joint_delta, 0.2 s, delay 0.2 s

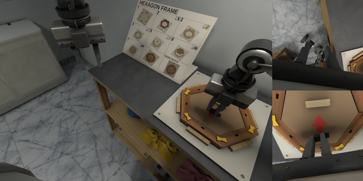R joints 89 46 -97 109 -93 83 -95, 416 -178 77, 0 0 -100, -38 -93 0, 15. L joints 111 57 -97 114 -75 95 -93, 389 230 212, 0 0 -100, 50 -87 0, 38. Torso joints 413. Base. Camera 116 19 445, 65 16 -74, 25 -97 0

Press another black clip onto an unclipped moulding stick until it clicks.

R509355492373518492348485 L504499502497505504499500 T496 B500500500
